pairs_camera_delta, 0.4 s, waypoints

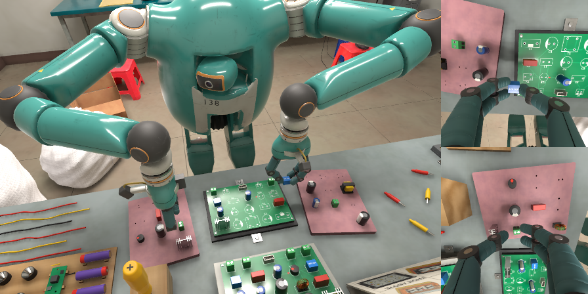R -112 162 599, 4 73 69, -24 -66 71, 19, tips 0 -18 146, 12 17 147, -12 17 147. L 171 81 678, 7 74 67, -99 15 -7, 12, tips 0 15 145, 12 -15 146, -12 -15 146. Base. Camera 594, -4 -74 -67

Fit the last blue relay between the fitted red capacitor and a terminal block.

R: position x=-77 y=+16 z=-13 rotation rx=-0.7 ry=-2.0 rz=-0.8 grip=+1 thumb thumb_x=+0 thumb_y=+0 thumb_z=+0 index index_x=+0 index_y=+0 index_z=+0 middle middle_x=+0 middle_y=+0 middle_z=+0 | L: position x=-27 y=+15 z=+2 rotation rx=-0.1 ry=-0.8 rz=-1.1 grip=-12 thumb thumb_x=+0 thumb_y=-15 thumb_z=-6 index index_x=+0 index_y=+11 index_z=-4 middle middle_x=+0 middle_y=+11 middle_z=-4
